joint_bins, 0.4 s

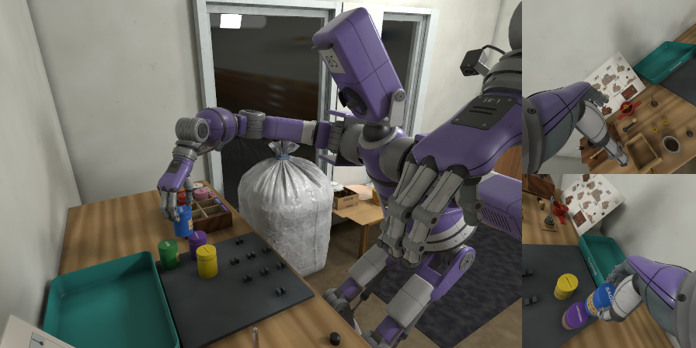R joints 134 37 -90 79 97 -60 -2, 646 -101 161, 1 0 -100, 71 70 1, 43, tips 15 16 124, 24 74 125, 6 74 125, -10 41 57. L joints 125 73 -30 93 80 -115 13, 436 441 359, 0 0 -100, -100 0 0, 96, tips 15 12 123, 21 -106 124, 4 -106 125, -13 -107 122. Torso joints 308. Base. Camera 700 628 528, -34 -87 -36, -93 37 -3

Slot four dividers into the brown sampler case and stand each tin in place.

127 180 134 158 146 118 94 75 128 128 128 128 128 128 128 128 128 128 129 127 128 128 128 128 128 128 128 255 128 128 128 128 128 128 128 128 128 128 128 128 128 128 128 128
